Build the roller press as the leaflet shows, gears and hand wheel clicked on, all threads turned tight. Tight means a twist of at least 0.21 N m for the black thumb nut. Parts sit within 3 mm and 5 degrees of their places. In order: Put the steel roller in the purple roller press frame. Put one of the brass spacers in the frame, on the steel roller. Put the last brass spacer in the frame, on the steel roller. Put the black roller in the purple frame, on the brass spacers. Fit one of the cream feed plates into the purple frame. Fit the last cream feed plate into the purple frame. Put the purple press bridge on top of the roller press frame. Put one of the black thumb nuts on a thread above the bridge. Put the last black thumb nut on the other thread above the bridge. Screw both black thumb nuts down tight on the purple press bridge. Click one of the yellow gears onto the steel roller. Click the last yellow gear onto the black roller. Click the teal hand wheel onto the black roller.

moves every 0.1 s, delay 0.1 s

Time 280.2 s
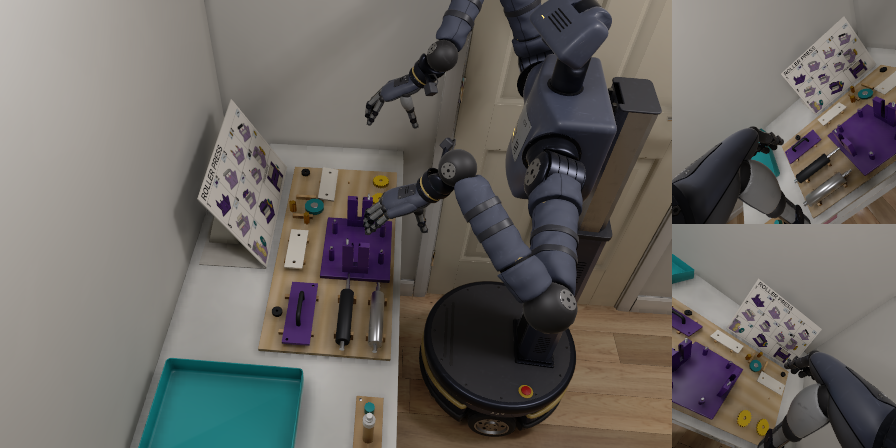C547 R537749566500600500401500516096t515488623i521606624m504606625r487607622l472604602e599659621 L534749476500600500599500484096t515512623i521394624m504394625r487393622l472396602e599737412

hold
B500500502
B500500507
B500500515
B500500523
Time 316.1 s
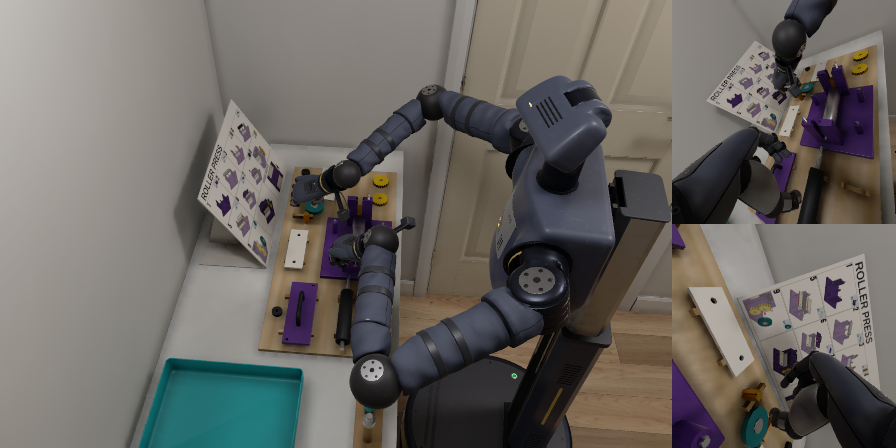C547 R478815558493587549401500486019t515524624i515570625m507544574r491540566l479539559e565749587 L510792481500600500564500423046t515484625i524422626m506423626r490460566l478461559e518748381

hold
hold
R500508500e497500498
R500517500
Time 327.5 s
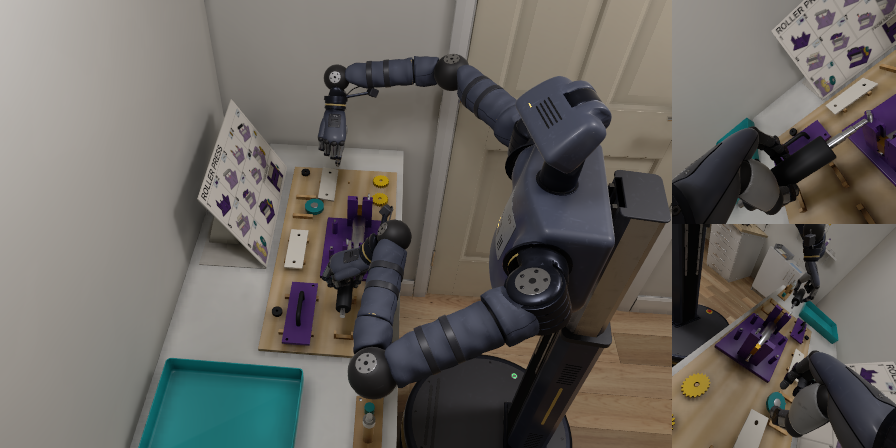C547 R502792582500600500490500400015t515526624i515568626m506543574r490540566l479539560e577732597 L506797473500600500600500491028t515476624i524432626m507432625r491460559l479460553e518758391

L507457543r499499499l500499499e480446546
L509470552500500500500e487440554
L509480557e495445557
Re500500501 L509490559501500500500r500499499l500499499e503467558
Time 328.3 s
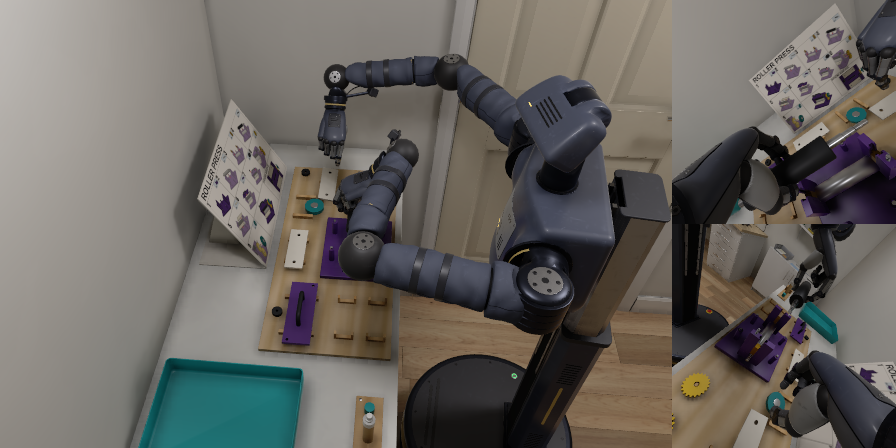C547 R502792582499600500490500400015t515526624i515568626m506543574r490540566l479539560e577732597 L512778517500600500600500491028t515476624i524433626m507432625r490458556l478458551e513729437

L505536528e512529524
L502532513e507522511
L500522503
L499512499
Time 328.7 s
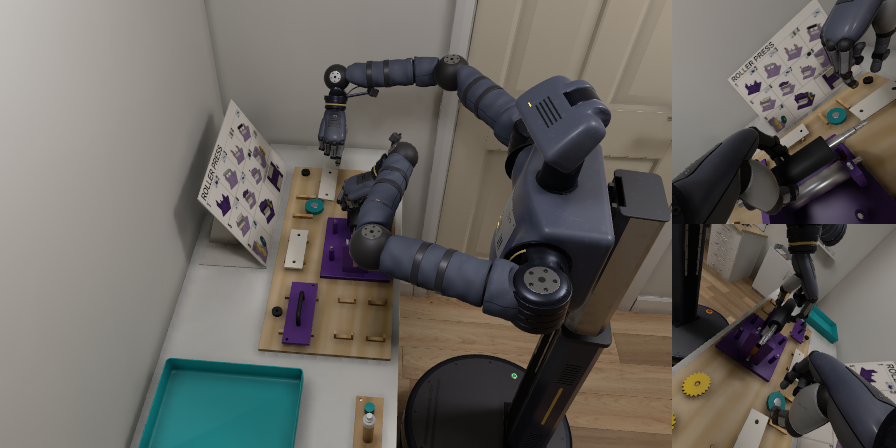C547 R502792582500600500490500400015t515526624i515568626m506543574r490540566l479539560e577732597 L514793531500600500600500491028t515476624i524433626m507432625r490458556l478458551e519738450

L500505499
hold
hold
hold
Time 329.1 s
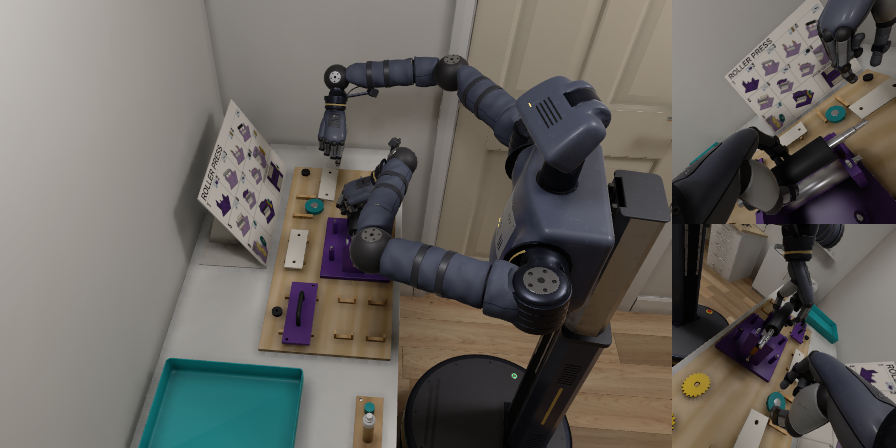C547 R502792582500600500490500400015t515526624i515568626m506543574r490540566l479539560e577732597 L514795531500600501600500491028t515476624i524433626m507432625r490458556l478458551e519740450

hold
hold
hold
L501498499
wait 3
L501502499501499500500
L502505498t505464486r500499500e501511499
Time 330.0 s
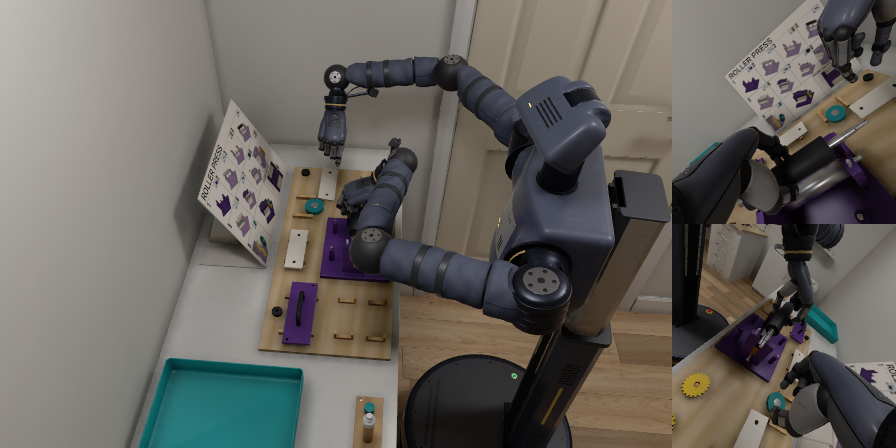C547 R502792582500600500490500400015t515526624i515568626m506543574r490540566l479539560e577732597 L514795531500600501600500491028t515476624i524433626m507432625r490458556l478458551e519740450

L502508498e501514497
L501509499e502514499
L501509499e502510500
L501507500
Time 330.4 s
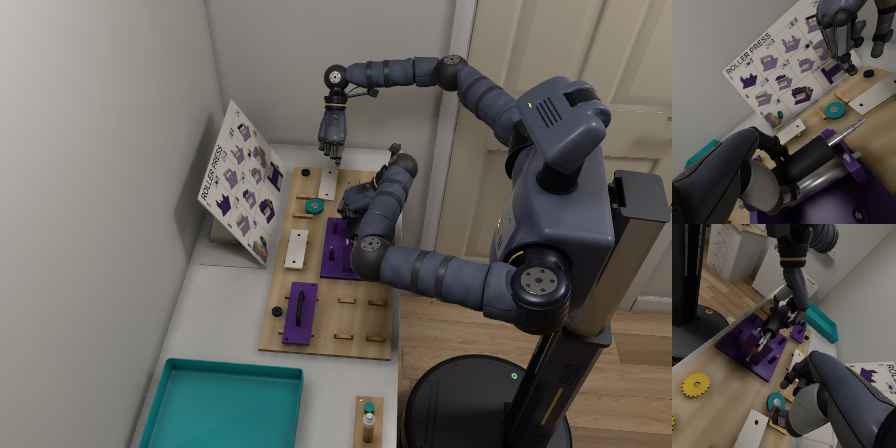C547 R502792582500600500490500400015t515526624i515568626m506543574r490540566l479539560e577732597 L515800531500600502600500492028t516476625i524432626m507433625r490457556l478458551e520746449

L500505500
L500502500e502509500
L500500499e501507499
hold
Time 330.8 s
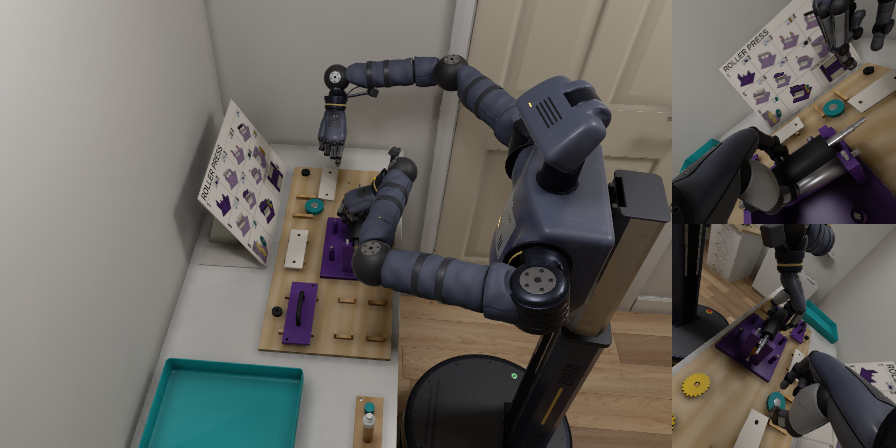C547 R502792582500600500490500400015t515526624i515568626m506543574r490540566l479539560e577732597 L515802531500600502600500492028t516476625i524432626m507433625r490457556l478458551e520749449

L501498500
hold
hold
hold
L500507499t503464486
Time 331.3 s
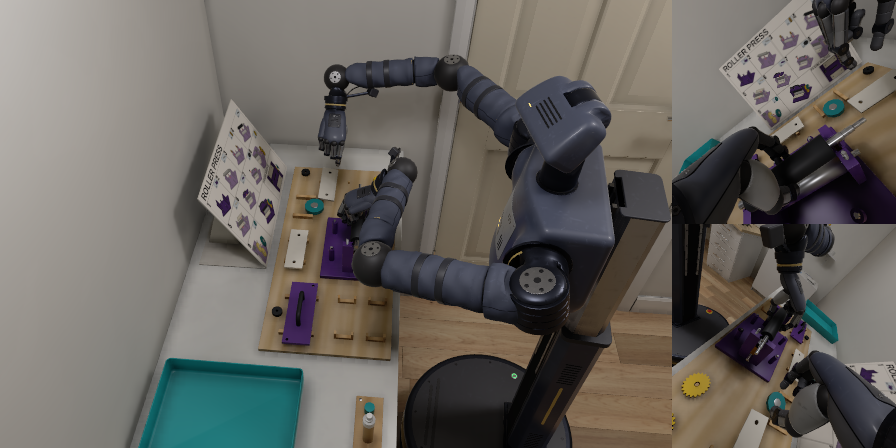C547 R502792582500600500490500400015t515526624i515568626m506543574r490540566l479539560e577732597 L515802531500600502600500492028t516476625i524432626m507433625r490457556l478458551e520750449

L500515499e504515499
L501516500e505518499
L500512500t502472491i498514496m499514495e504514499
L500507500t501490498i499505499m500505499
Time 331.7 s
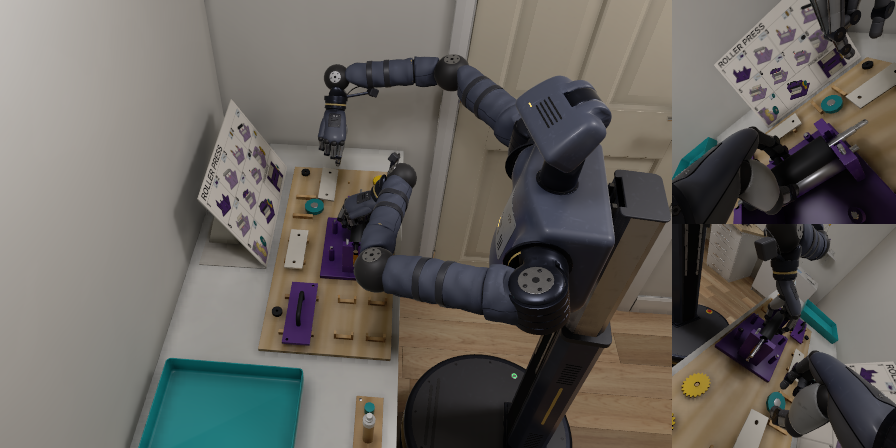C547 R502792582499600500490500400015t515526624i515568626m506543574r490540566l479539560e577732597 L515808531500600502600500492028t516476625i524433626m507432625r490457556l478458551e522755449

Lt500501500i500499500m500499500
Lt500502500i500498500m500498500
Lt500502500i500497500m500497500
Lt500503500i500496500m500496500
